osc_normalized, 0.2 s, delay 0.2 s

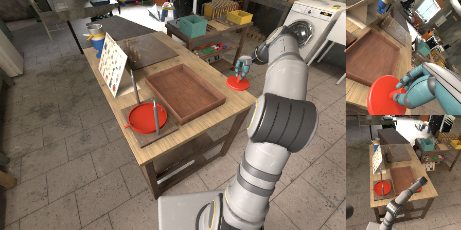R 545 -184 351, 0 0 -100, 100 10 0, 8, tips 12 28 104, 18 48 105, 3 51 105. Base. Head -6 49. Camera 17 150 740, 66 -7 -75, -10 -99 0

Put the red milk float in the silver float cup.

[0.002, -0.001, -0.001, 0.000, 0.000, 0.000, 1.00, 0.000, 0.000, 0.000, 0.000, 0.000, 0.000, 0.000, 0.000, 0.000, -0.045, 0.358, -0.123, 0.000, 0.000]
